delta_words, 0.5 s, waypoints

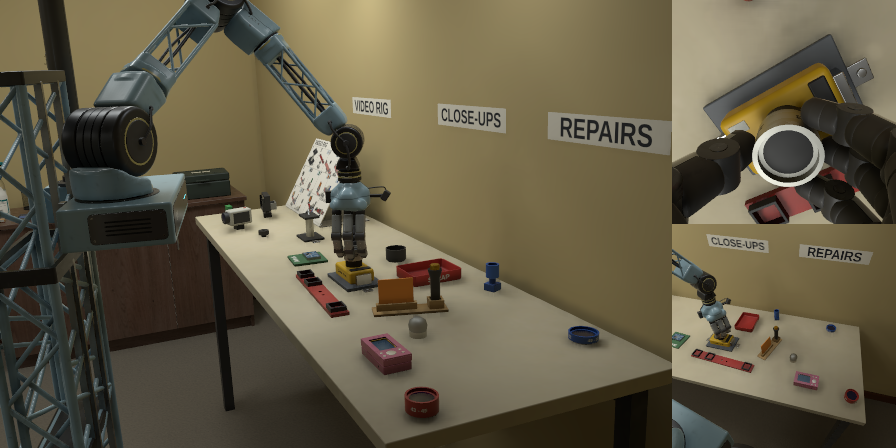R 19 473 1699, 0 100 0, -21 0 -98, 44, tips 0 -31 176, 30 20 176, 0 36 179, -30 20 176. Base. Camera 564, -1 23 97, 100 6 0

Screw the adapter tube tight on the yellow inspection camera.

R away 1 cw 6 close 15t500516496i500499500m500483496r500499500 B500500500
